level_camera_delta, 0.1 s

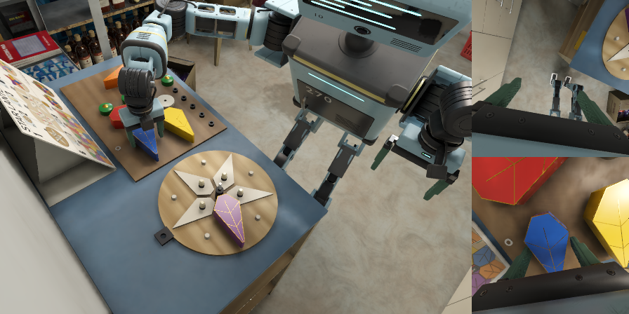R -198 749 631, 0 100 0, 85 0 52, 76. L 412 546 388, 0 100 0, -80 0 60, 110. Base. Camera 784, 7 79 61, 100 -9 0

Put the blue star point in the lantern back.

R500500500500500500463 L500500500 B500500500
